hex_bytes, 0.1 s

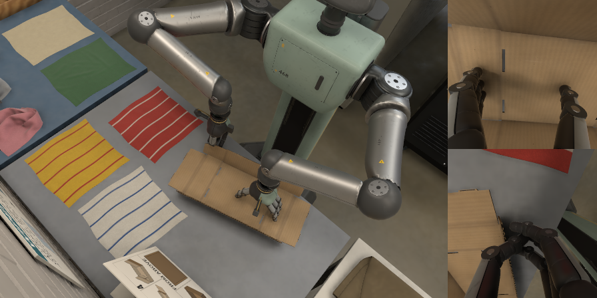R 68 1159 712, 1 100 -1, 43 0 90, 0, tips 0 2 140, 23 -10 139, 0 11 149, -23 -10 139. L 219 1185 476, 0 100 -1, -91 1 42, 126, tips 0 76 145, 23 -74 147, 0 -74 147, -23 -74 147. Base. Camera 1202, 7 86 50, 100 -8 0

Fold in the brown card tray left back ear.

80A7BA7F0800800800FFA8007F380F800812811800800800800800800800800800800800800125800800800800800800800800800800800800800800800
